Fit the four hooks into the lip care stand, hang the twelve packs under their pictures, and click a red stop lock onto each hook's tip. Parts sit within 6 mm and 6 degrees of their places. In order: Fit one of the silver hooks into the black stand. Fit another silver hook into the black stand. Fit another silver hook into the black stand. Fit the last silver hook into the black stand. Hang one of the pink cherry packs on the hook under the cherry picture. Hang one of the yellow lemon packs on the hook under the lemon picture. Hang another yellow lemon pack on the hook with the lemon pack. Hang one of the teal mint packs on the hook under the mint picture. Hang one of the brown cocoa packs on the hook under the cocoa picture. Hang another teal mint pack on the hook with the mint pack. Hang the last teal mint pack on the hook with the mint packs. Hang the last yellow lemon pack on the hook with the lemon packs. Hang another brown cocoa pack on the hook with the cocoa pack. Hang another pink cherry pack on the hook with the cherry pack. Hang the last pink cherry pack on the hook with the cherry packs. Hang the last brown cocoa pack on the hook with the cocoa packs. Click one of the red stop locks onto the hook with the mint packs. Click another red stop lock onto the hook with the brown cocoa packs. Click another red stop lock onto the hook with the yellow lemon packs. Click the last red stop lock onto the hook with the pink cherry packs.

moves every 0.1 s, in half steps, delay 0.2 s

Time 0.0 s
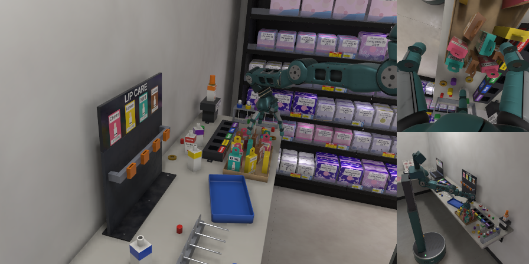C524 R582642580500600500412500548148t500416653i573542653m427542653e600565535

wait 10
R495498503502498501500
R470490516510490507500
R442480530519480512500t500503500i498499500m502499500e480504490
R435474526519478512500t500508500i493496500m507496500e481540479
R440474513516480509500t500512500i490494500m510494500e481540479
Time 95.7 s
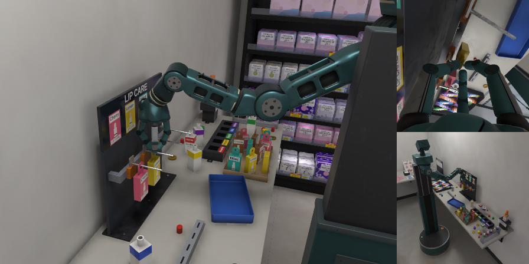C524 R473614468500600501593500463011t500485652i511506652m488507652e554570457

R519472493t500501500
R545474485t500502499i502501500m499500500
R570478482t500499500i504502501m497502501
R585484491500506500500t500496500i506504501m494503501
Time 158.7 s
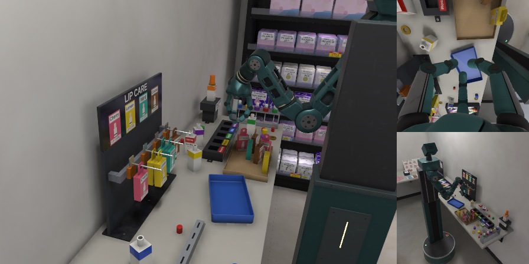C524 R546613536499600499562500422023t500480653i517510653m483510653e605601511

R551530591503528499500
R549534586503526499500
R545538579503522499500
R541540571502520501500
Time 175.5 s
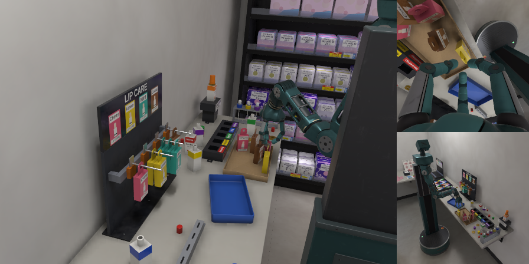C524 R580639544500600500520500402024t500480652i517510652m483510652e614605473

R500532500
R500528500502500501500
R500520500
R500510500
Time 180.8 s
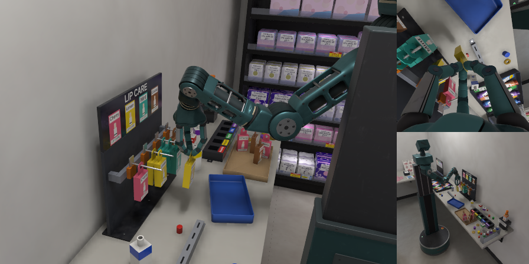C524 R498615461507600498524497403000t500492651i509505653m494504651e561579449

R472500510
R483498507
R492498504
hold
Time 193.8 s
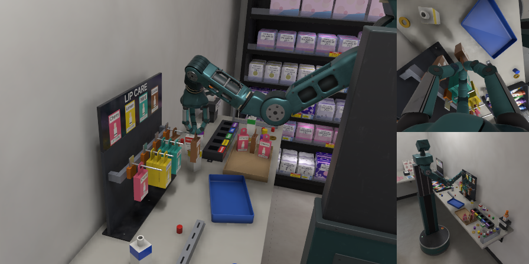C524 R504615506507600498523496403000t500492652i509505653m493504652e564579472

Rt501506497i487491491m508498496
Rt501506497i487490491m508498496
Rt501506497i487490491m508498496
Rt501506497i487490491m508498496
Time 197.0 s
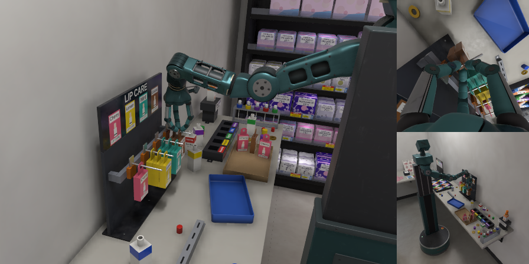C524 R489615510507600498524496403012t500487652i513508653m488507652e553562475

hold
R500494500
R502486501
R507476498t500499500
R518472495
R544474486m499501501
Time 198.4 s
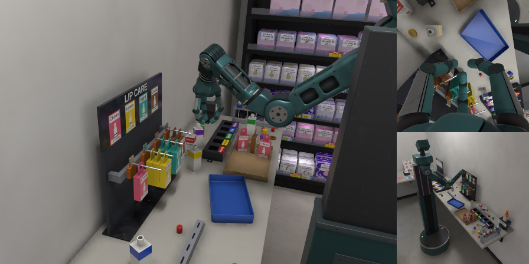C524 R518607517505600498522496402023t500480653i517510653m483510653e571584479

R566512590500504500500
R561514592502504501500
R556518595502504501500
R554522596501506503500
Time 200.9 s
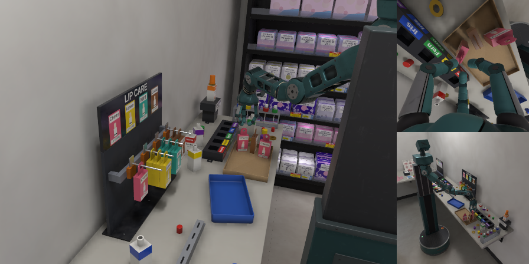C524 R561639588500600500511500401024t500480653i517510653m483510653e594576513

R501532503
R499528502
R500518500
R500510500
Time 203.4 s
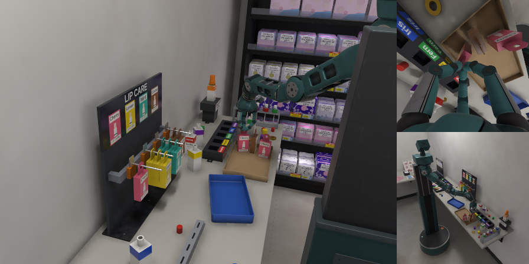C524 R561646588500600500513500401001t500490653i507504652m493504652e594575514

R500464500i493494495m507494496
R500448500t500511494i493494495m507494495
R500432500i493493495m507494495
R500420500i493493495m507493495
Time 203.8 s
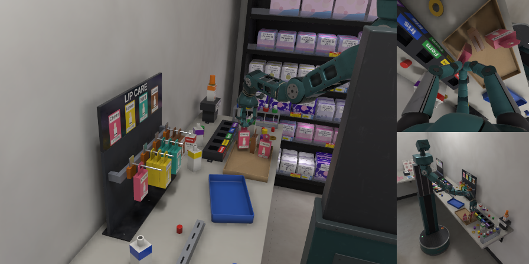C524 R561638588500600500513500401000t500490653i507504652m493504652e594577512

R500412500i493493495m506493495
R497412491500498500500i493493495m506493495
R491420476500496500500i493493495m506493496
R482434457498492499500i494493495m506493496
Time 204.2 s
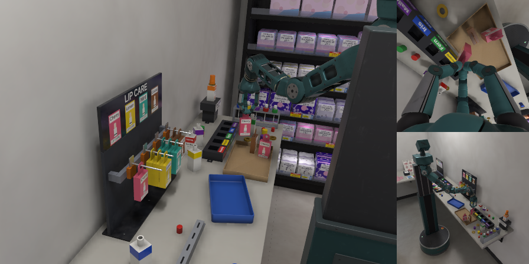C524 R561620588500600501513501401000t500490653i507504652m493504651e594576513

R476442442498490499500i494493495m506493496
R471450430498488499500i494493495m506493495
R466458420498486499500i494493496m506493496
R463468411498482499500i494493496m506493496
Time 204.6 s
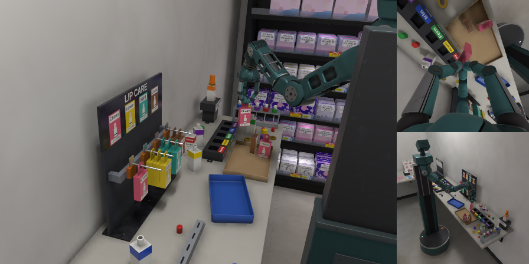C524 R556607576500600500520500402000t500490653i507504652m493504652e591579509

R461474404498480499500i494493496m505493496
R460480400498480499500i494493496m506493496
R459484397500478500500i494492496m505493496
R459490395498478499500i494492496m505493496
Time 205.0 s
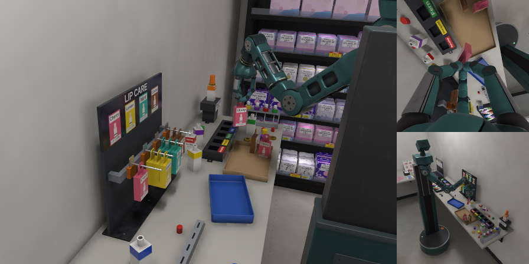C524 R548601556500600500534500406000t500490653i507504652m493504652e587584500

R459494395498476499500t500512494i494492495m505493496
R459496395498476499500i495492495m505493496
R459498395498476499500i495492495m505493496
R459502395498474499500i495493496m505493497
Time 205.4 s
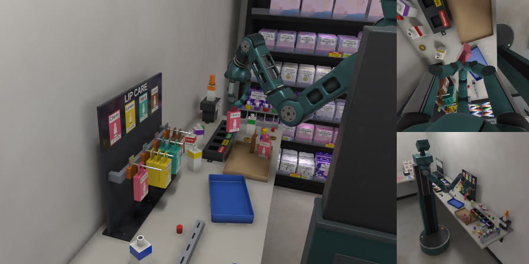C524 R540599537500600501547500412000t500490653i507504652m493504652e584588491

R459504395499474502500i495492496m505493497
R459506395499474502500i495492496m504493496
R459508395498474499500i495492496m504492496
R459510397498474499500i495492496m504493496
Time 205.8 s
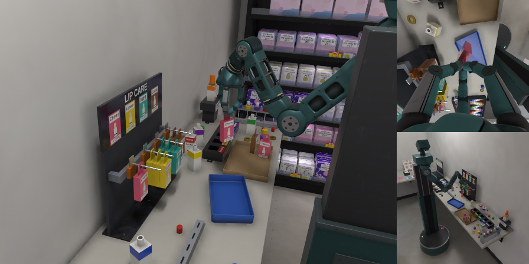C524 R531600514500600501563501422000t500490653i507504652m493504652e581591480

R459510397498476499500i495492496m504493496
R459510397500476500500t500512493i495492496m504492496
R458512399500476500500i496492496m504493496
R458516399497476501500i496492496m504493497
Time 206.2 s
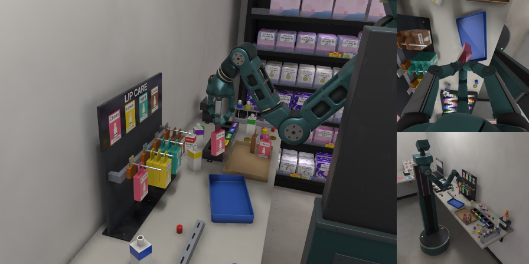C524 R521602489500600501578500437000t500490653i507504652m493504652e578593466

R456516398497476501500i496492496m504493497
R456518398500476500500i496492496m504493497
R453518402500478500500i496492497m504493497
R452518405497480501500i496492497m504493497
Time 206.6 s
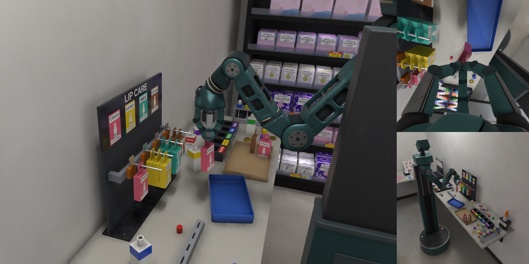C524 R513605470500600500587500450000t500490653i507504652m493504652e576593459

R452520412497482501500i496492496m504493496
R454522419499484502500i496492496m504493497
R455522429499486502500i496492496m504493497
R457522443499488502500i496492496m504493497
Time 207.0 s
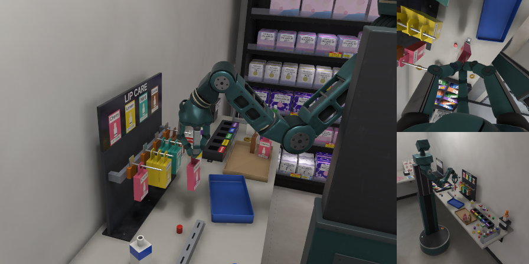C524 R501610448501600500594500465000t500490653i507504652m493504652e572589448

R457522457500490500500i496492496m504493496
R459516477i496492496m504493496
R461506496497498501500i496492496m504493496
R466500508i496492496m504493497
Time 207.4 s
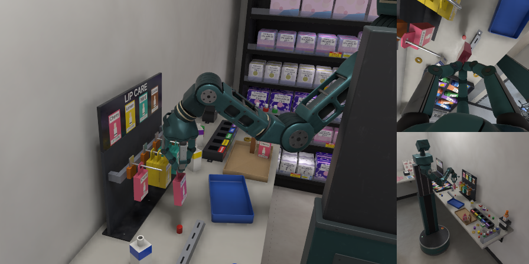C524 R492615439501600501596499471000t500490653i507504652m493504652e567585444

R476500509i496492496m504493497
R488500505i496492496m504493497
R496498501i496492496m504493496
Ri496492496m504492496
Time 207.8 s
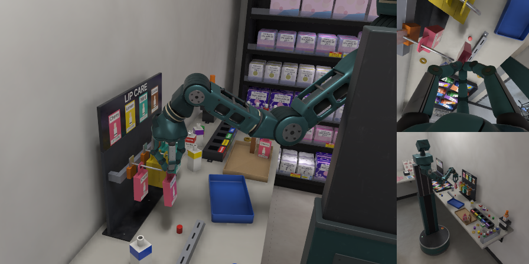C524 R487615440501600499596499472000t500490652i507504652m493504652e564582444

Ri496492497m504493497
Ri496492496m504493497
Ri496492496m504493497
Ri496492496m504493497
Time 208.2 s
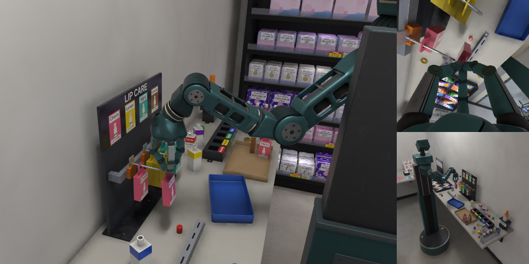C524 R486615440500600500596500472000t500490652i507504652m493504652e564582444

Ri496492496m504492496
Ri496492496m504492496
R495500503502500501500i496492496m504492496
R487498507i496492496m504493496
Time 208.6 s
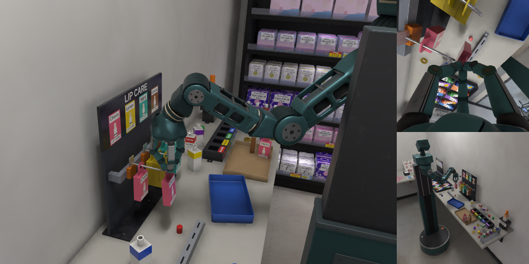C524 R486615440500600500596500472000t500490652i507504652m493504652e564582444

R483498507i496492497m504493497
R486502506500502500500i496492497m504493497
R489502503i496492496m504493497
R489500503i496492496m504492497
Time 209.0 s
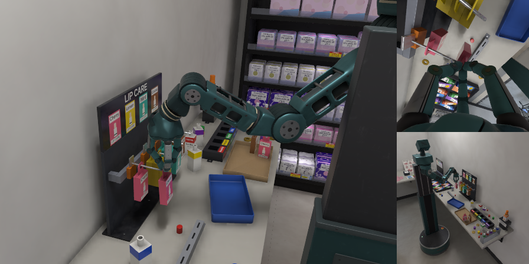C524 R484615441500600500596500471000t500491652i507504652m493504652e562579445

R482498505i496492496m504492497
R468498509i496492496m504492496
R456496514i496492496m504492496
R453498515i496492496m504492496
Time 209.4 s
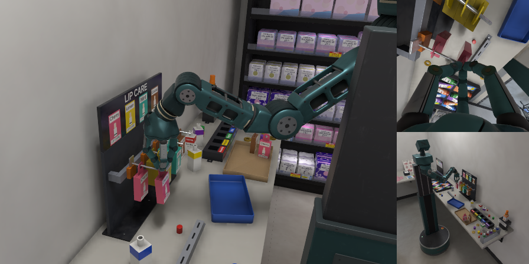C524 R479615442500600500596500471000t500490652i507504652m493504652e559576445

R463498511i496492496m504492496
R477500506i496492496m504492496
R489502503i496492496m504492496
Ri496492496m504492496
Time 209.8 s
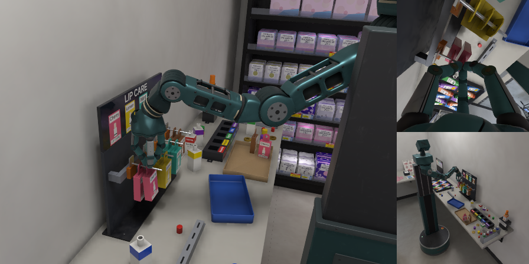C524 R472614445501600500596500471000t500491652i507504652m493504652e553568446

R497500501i496492496m504492496
Ri496492496m504492496
Ri496492496m504492497
Rt500507497i497495498m502495498
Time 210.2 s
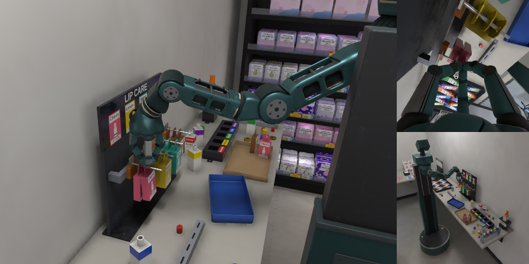C524 R471614445500600500596500471000t500491652i507504652m493504652e553567446

Rt500501500i500499500m500499500
Rt500499500i501500500m499500500
R500502500t500499500i501501500m499501500
Rt500498499i502501499m498501499
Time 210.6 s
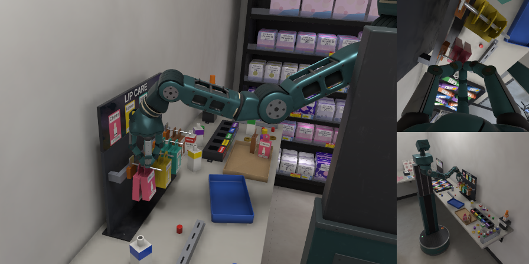C524 R471614445500600500596500471003t500489653i508504652m492505652e553567446

Rt500498500i502501500m498501500
Rt500496500i504502500m496502500
Rt500496500
Rt500496500i502501500m498501500
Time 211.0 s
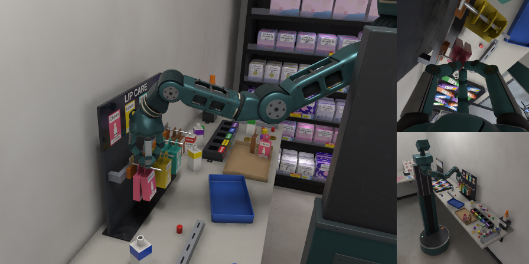C524 R471614445500600500596500471008t500488652i510506652m490506652e553567446

hold
Rt500498501
hold
hold
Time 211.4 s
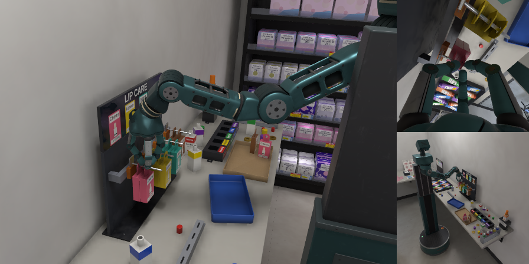C524 R471615445500600500596500471012t500485652i512507652m488507652e553567446

R500494500
R500486500
R507478498t500501500
R519472493
R546474487i501500501
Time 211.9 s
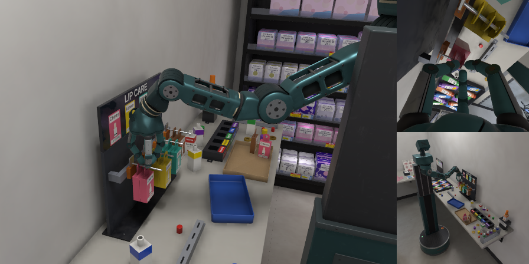C524 R471613445500600500596500471013t500484653i512507652m488507652e553567446

R570480482t500497500i504502501m497502501
R586484493500504500500t500495500i505503500m495503500
R587486510501508498500m495503500
R585492531499514497500m497502500
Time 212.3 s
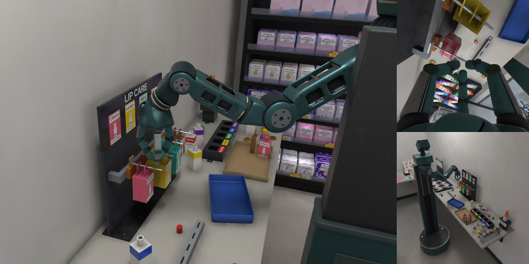C524 R482608442499600500596501471016t500483652i514508653m486508652e561578445

R584494547499518497500
R583496562499524496500
R581498569499526496500
R579500577501528498500
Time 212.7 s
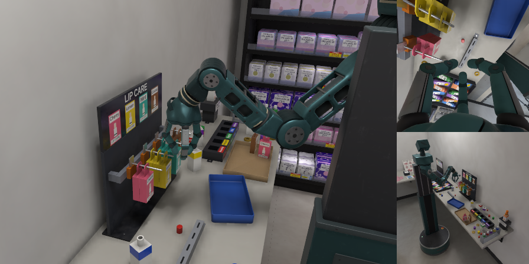C524 R498606448499600500593501462023t500480652i517510652m483510652e568586447

R577502583501530498500
R574502586501534496500
R569504588499534496500
R565506594499536496500
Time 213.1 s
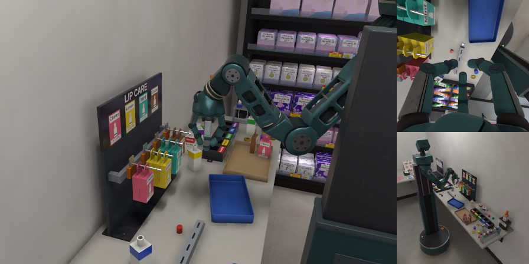C524 R517605466500600499581499442023t500480652i517510652m483510652e579595456

R563506595501536498500
R563506595501536498500
R561506594501538498500
R559508594503538499500
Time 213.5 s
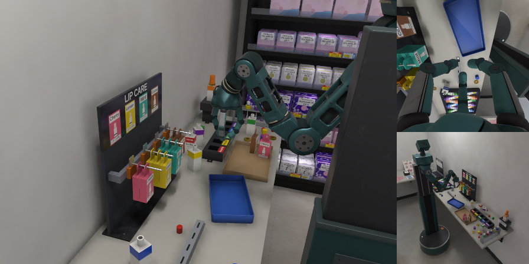C524 R531606485501600498563498423023t500480652i517510652m483510652e585598464

R556508595503538499500
R556510597501538498500
R556512597501538498500
R556512597503536499500
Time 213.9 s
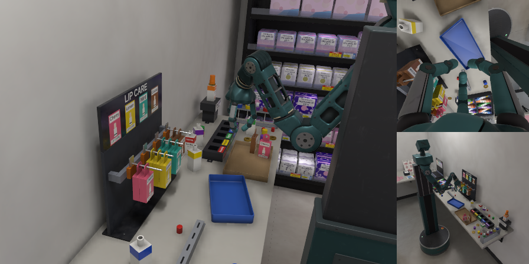C524 R544608506501600498539498408023t500480652i517510652m483510652e590599472

R556512597503536499500
R554514596503536499500
R554516596503536499500
R554518596503536499500
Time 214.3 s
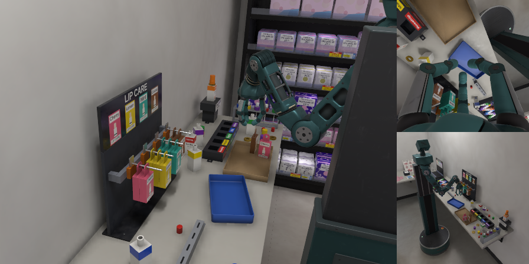C524 R554611524502600498516498401023t500480652i517510652m483510652e594598478

R554520596502534501500
R552522594504532501500
R554524590504530501500
R551526585504528501500
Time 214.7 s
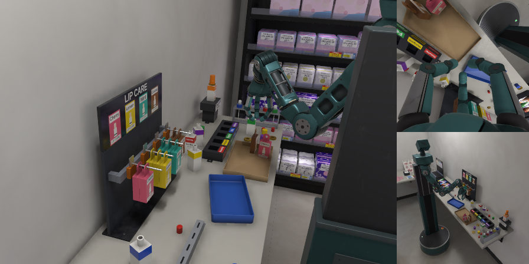C524 R567615547501600498487498401023t500480652i517510652m483510652e598595490

R547530579502526501500
R541534571503522499500
R537536564504520499500
R530540551504516501500
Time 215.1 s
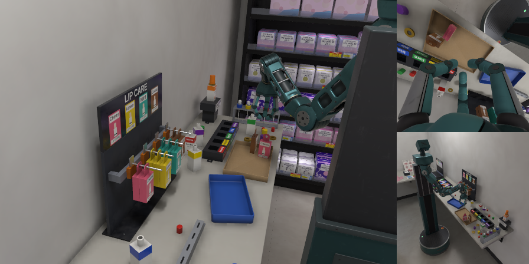C524 R578621565500600499466499406023t500480652i517510652m483510652e601592498

R522544536502512501500
R511548518502506501500
R505548506
R500540500
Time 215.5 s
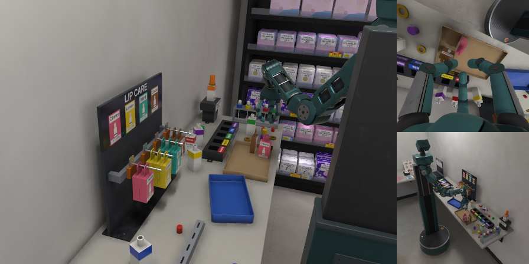C524 R584630575500600500457500410023t500480652i517510652m483510652e603590501

R498526499
hold
hold
R500500500
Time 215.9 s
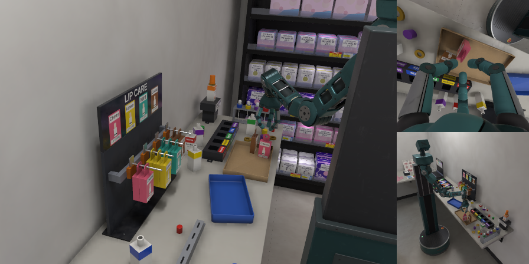C524 R584637575500600500457500410023t500480652i517510652m483510652e604591500

hold
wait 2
R503518497500502500500
R504534493
R504536493
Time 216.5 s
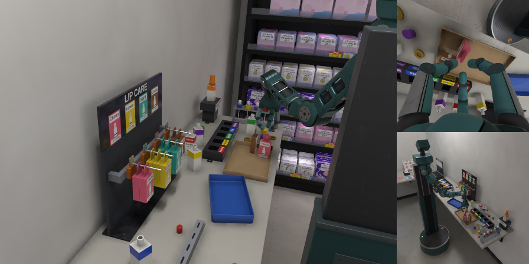C524 R584638575500600501456501410023t500480652i517510652m483510652e604592500

R501528498
R500518500
R500510500
R499504502
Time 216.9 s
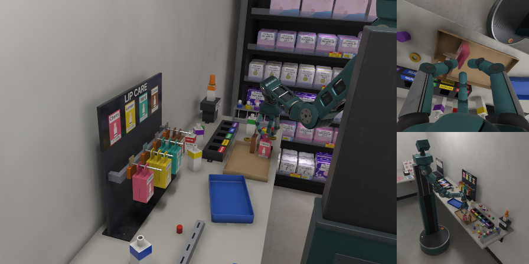C524 R585645574500600500456500410023t500480652i517510652m483510652e605593498

hold
hold
Rt500503500i498499500m502499500
Rt500505500i496498500m504498500
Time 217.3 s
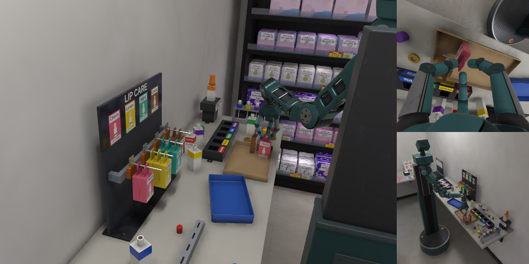C524 R585646574500600500456500410023t500480652i517510652m483510652e605593498

Rt500505500
Rt500505500i496498500m504498500
Rt500505500i496498500m504498500
Rt500505500i496498500m504498500
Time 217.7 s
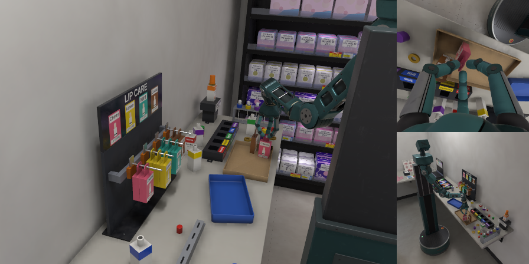C524 R585646574500600501456500410014t500486652i513508652m486508652e605593498

Rt500505500i496498500m504498500
Rt500503500i496498500m504498500
Rt500502499i498499499m502499499
Rt500505497i494497496m506497496
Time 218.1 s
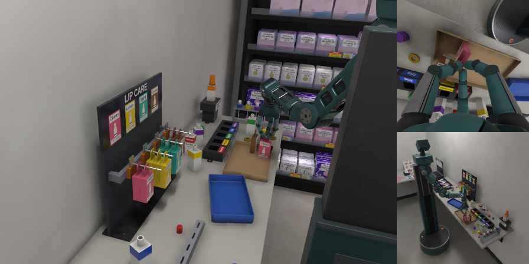C524 R585646574500600501456501410006t500490653i510506653m490506653e605593498

Rt500509495i491495494m509495494
Ri491495494m509495494
Rt500509495m508495495
hold
hold
